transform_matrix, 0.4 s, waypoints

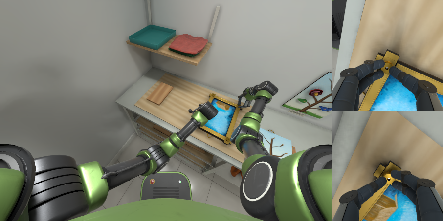R 635 -578 857, -3 -1 -100, -99 -10 3, 8, tips 0 -11 142, 12 14 145, -12 15 145. L 479 -222 857, -4 1 -100, 97 -23 -4, 8, tips 0 11 142, 12 -14 145, -12 -14 145. Base. Head 0 55. Camera 102 0 1538, 57 0 -82, 0 -100 0
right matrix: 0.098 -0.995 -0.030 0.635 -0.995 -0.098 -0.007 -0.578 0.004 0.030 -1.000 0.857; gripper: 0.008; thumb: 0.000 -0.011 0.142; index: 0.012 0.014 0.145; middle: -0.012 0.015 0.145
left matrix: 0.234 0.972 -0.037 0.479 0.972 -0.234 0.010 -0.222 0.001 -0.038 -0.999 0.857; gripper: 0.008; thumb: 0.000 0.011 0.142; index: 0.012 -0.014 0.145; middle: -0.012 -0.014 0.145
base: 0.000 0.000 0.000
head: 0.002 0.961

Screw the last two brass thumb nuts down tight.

right matrix: 0.189 -0.981 -0.033 0.636 -0.982 -0.189 -0.007 -0.578 0.000 0.034 -0.999 0.853; gripper: 0.039; thumb: 0.000 -0.029 0.146; index: 0.012 0.026 0.146; middle: -0.012 0.026 0.146
left matrix: 0.151 0.988 -0.041 0.481 0.989 -0.151 0.010 -0.223 0.004 -0.042 -0.999 0.853; gripper: 0.039; thumb: 0.000 0.029 0.146; index: 0.012 -0.026 0.147; middle: -0.012 -0.027 0.147
head: 0.001 0.960
